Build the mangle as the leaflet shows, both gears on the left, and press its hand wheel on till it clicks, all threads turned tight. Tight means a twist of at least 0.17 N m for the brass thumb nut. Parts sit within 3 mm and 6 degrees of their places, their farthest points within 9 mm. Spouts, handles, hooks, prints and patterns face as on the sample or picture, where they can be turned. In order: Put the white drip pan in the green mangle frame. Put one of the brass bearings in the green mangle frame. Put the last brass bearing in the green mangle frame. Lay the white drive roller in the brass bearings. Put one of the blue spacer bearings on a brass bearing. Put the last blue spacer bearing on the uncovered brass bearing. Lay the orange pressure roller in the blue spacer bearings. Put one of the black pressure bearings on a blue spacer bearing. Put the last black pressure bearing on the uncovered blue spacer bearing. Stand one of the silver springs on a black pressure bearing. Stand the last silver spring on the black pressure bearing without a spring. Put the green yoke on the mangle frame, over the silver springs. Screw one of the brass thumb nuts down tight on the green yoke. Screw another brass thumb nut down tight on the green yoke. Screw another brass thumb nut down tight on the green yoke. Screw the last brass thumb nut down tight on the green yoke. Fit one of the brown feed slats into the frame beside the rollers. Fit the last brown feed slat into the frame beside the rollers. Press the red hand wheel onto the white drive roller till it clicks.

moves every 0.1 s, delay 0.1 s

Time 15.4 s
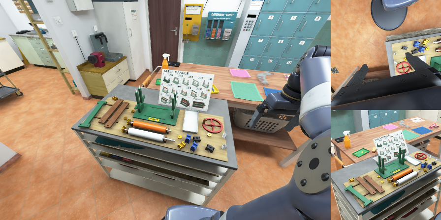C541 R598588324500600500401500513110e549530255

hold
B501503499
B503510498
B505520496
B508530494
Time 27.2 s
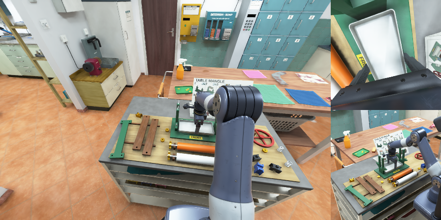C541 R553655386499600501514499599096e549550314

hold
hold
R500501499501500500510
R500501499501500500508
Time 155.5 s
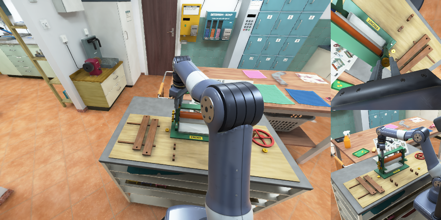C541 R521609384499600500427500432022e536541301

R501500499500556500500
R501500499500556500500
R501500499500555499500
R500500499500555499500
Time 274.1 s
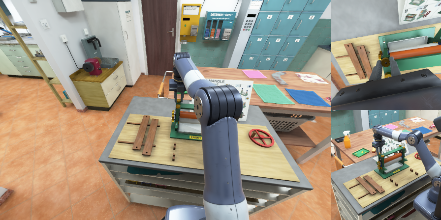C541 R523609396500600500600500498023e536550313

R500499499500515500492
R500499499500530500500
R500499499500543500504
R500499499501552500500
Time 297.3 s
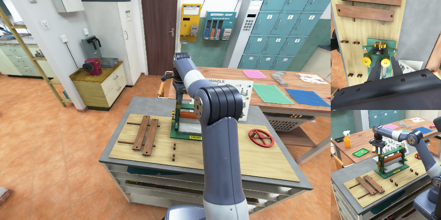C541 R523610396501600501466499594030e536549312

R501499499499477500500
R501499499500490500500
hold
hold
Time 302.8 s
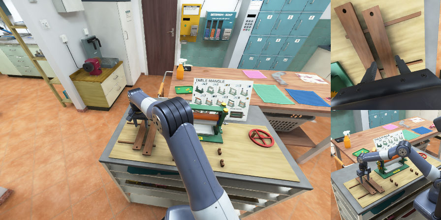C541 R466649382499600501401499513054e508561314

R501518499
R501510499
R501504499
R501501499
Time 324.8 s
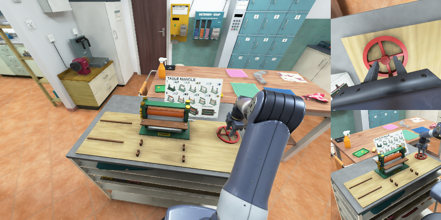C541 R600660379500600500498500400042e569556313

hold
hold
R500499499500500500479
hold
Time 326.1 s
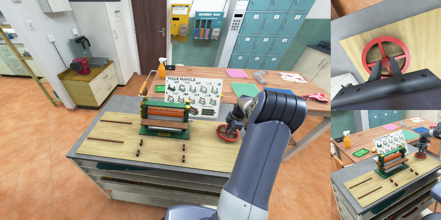C541 R598657379493600501483500401026e570556313

R489489501498521511500
R489491501498521511500
R490492501497521511500
R490491501496521511500
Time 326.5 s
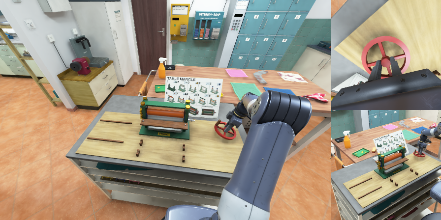C541 R593653380477597504453492412026e571556312

R489492501495521512500
R489492501494521512500
R490493501493520512500
R490492501493520512500
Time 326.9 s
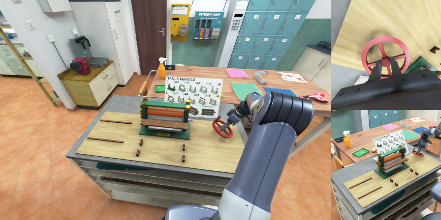C541 R589650381462592506431475432026e574557312

R489492501492519511500
R489491501491519512500
R490492501491519512500
R490492501490518512500
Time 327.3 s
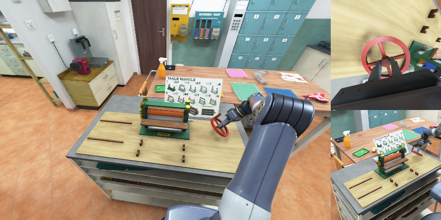C541 R584647382448585507421455459026e576558312

R490492501489517512500
R490493501488517512500
R489493501488517513500
R489494501487516513500
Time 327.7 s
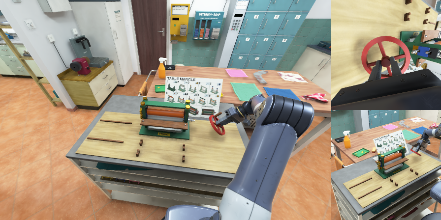C541 R580644383435576509424436489026e578560313

R490495501486515512500
R490495501486515512500
R490495501485515513500
R490497500485513513500
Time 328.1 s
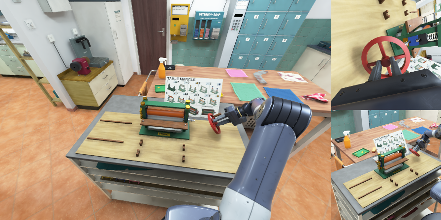C541 R575642384424564511438424521026e580563315

R490498501484513513500
R489498501484512513500
R489498501484511513500
R489499501483511513500
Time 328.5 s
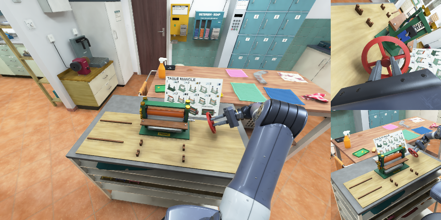C541 R571641384415551512461423550026e581566317

R490499501482510513500
R490500501482509513500
R489499501482508513500
R489500501481508513500
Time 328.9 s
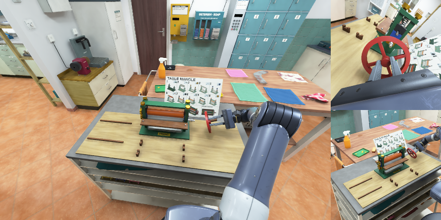C541 R566642385408537513484434573026e583570319

R490500501480507514500
R490500501481506513500
R490499501481505513500
R489499501480504513500
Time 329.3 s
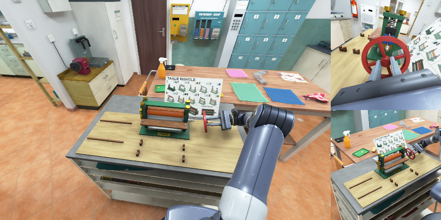C541 R562642386403522513503457590026e584575322

R488500501481503514500
R486500501481502513500
R486499501482502512500
R485499501486501509500
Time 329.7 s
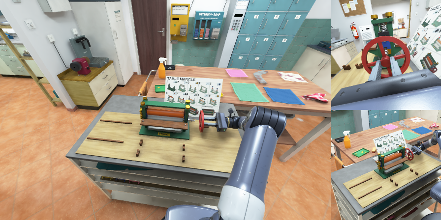C541 R556642387401506513512487598026e583580326

R486499501491500506500
R491499501496500503500
hold
R500499499
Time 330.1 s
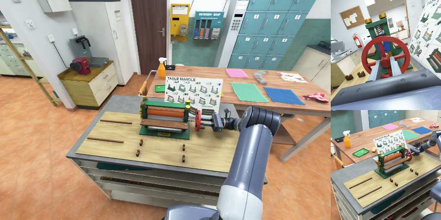C541 R552642388401500514514500599026e582582328

hold
R499499499
R496499499
R493500500
R491500500
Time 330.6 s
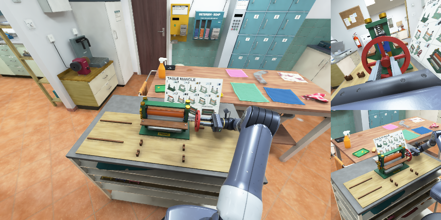C541 R551642388401500514514500599026e581582328

R490499500
R490498500
R490499500
R492499500
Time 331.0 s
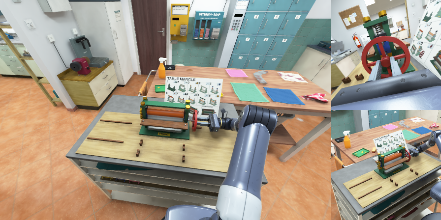C541 R546642389401500514514500599026e579581329

R494499500
R494499500
R494500500
R495500500
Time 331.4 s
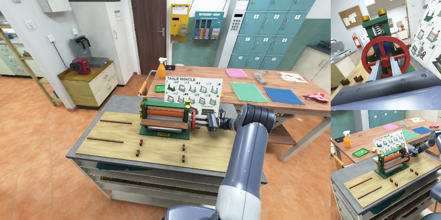C541 R544642389401500514514500599026e577580329

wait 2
R497500499
R499500499
R501500499
R503499499
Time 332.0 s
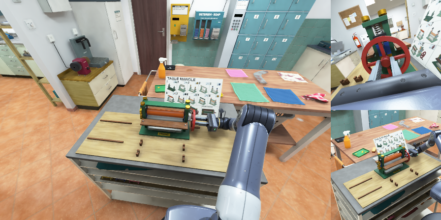C541 R544642389401500514514500599026e577581329

R504499499
R505499498
hold
hold
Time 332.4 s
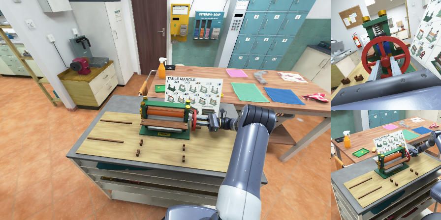C541 R546642389401500514514500599026e578581329

hold
R498499499
R496499500
hold
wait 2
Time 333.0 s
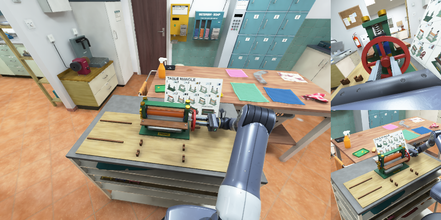C541 R545642389401500514514500599026e578581329

R500499499500500500517
hold
hold
hold
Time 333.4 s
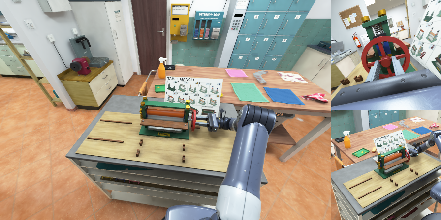C541 R545642389401500514514500599040e578581329

hold
hold
R505500498
R515500497
R525497494
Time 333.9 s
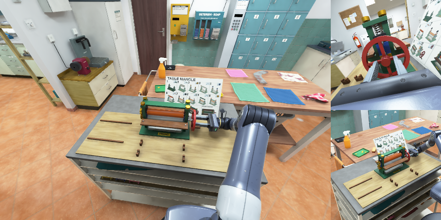C541 R547643389401500514514500599043e578581329

R533494491
R532486487
R525475482
R519465478
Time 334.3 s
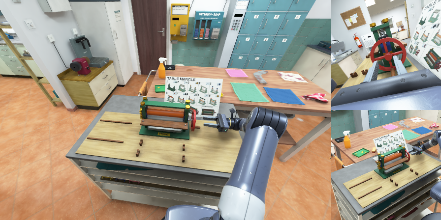C541 R559638385401500514514500599043e585581325

R514460475
R509464477
R506473483
R504482489
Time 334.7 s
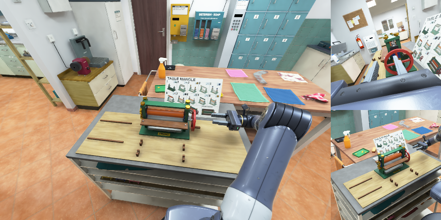C541 R565623375401500514514500599043e586569316

hold
hold
hold
hold
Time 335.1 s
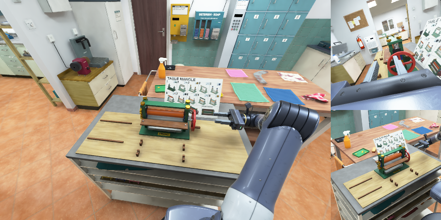C541 R566620373401500514514500599043e585566313

hold
hold
hold
R500499499
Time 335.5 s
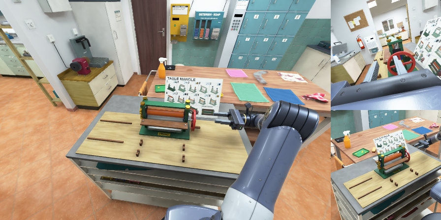C541 R566620373401500513513500599043e585566314

hold
hold
hold
hold
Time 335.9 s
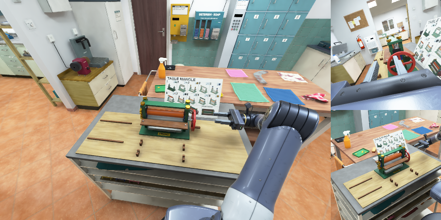C541 R566620373401500513513500599043e585566314

done
